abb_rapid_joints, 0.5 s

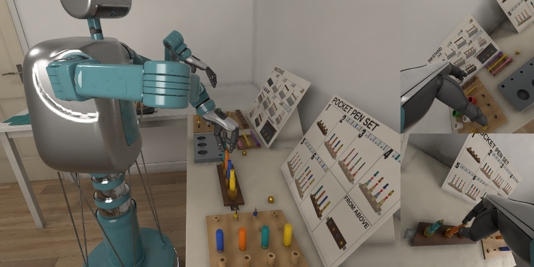R joints 100 37 -108 122 -130 93 -60, 472 -171 110, 0 0 -100, 87 -50 0, 3, tips 15 33 124, 16 58 126, 7 45 62. L joints 51 48 -23 143 52 -115 56, 409 238 225, 0 0 -100, -100 0 0, 96, tips 15 12 123, 21 -106 124, 4 -106 125. Torso joints 288. Base. Camera 388 -909 492, 0 92 -40, 100 -3 -7
T_ROB_R: MoveAbsJ [100.2,36.5,-107.6,122.3,-130.0,93.3,-60.3], vmax, fine, tool0;
T_ROB_R: g_MoveTo 3.4;
T_ROB_R: Set_thumb [14.9,32.8,124.0];
T_ROB_R: Set_index [16.2,57.6,125.6];
T_ROB_R: Set_middle [6.7,44.8,62.4];
T_ROB_L: MoveAbsJ [50.8,47.8,-23.3,143.5,52.0,-114.6,55.9], vmax, fine, tool0;
T_ROB_L: g_MoveTo 96.0;
T_ROB_L: Set_thumb [15.2,12.0,123.1];
T_ROB_L: Set_index [21.2,-105.7,124.2];
T_ROB_L: Set_middle [4.1,-106.2,125.3];
Set_torso [287.8];
Set_base [0.0,0.0,0.0];

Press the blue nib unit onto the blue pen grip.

T_ROB_R: MoveAbsJ [104.9,42.0,-104.9,124.2,-125.7,93.4,-66.0], vmax, fine, tool0;
T_ROB_R: g_MoveTo 9.5;
T_ROB_R: Set_thumb [14.9,29.6,124.0];
T_ROB_R: Set_index [15.2,64.0,125.7];
T_ROB_R: Set_middle [6.8,43.8,71.8];
T_ROB_L: MoveAbsJ [51.0,47.7,-23.5,143.5,51.9,-114.8,56.0], vmax, fine, tool0;
Set_base [0.0,-0.1,0.0];
